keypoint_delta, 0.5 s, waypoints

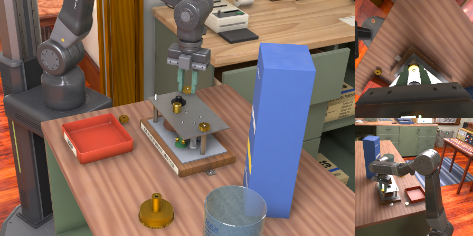R 52 728 1354, 0 100 0, 95 0 -33, 27. Base. Camera 850, 2 52 85, 100 -3 0

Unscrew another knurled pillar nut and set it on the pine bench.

R500500500531501469469501532 B500500500
